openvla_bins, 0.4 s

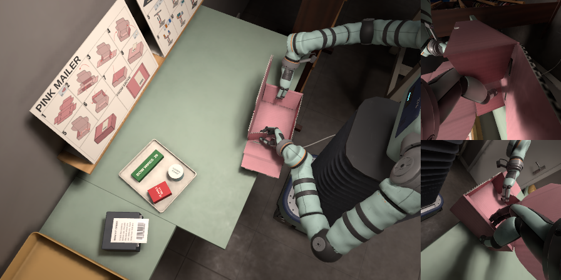R 280 -194 1318, -8 32 94, -32 89 -33, 33, tips 13 21 103, 18 66 105, 3 67 105. L 194 -9 1267, -74 5 67, -26 90 -35, 0, tips 12 -37 101, 18 -47 105, 4 -46 104. Base. Camera 1178, 1 -40 -92

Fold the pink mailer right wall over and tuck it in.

126 128 138 157 107 133 100 128 130 128 128 125 128 128 125 128 128 128 128 128 128 128 0 128 128 128 128 128 128 128 128 128 128 128 128
